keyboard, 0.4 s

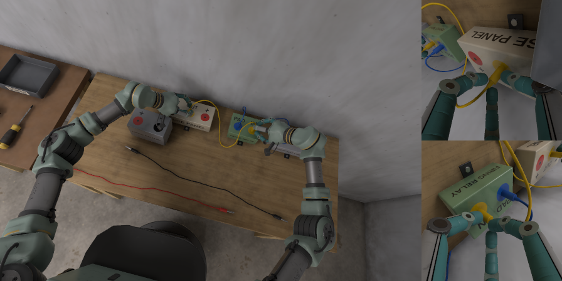R 283 802 396, -51 70 50, -27 -68 68, 14, tips 0 -23 146, 3 1 140, -16 9 144. L 1 807 467, 71 67 20, -68 74 -5, 20, tips 0 23 147, 13 -7 146, -14 -7 146. Base. Camera 898, 11 92 38, 99 -11 0

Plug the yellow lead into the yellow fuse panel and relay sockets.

R> z17 index 15 11 5 middle 3 -2 0 L> x1 B 0 0 -0.1
